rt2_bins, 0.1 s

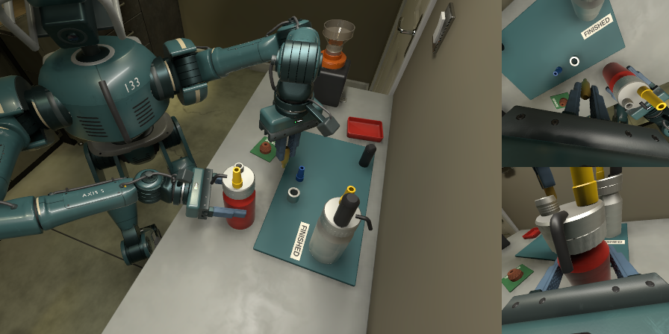R 447 201 939, 43 88 -23, 90 -44 0, 74. L 453 307 1054, 0 0 -100, -1 -100 0, 17. Base. Camera 791 58 1502, -57 28 -77, 44 90 0

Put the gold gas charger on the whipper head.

0 128 128 128 128 128 128 109 124 113 141 127 129 119 238 128 128 128
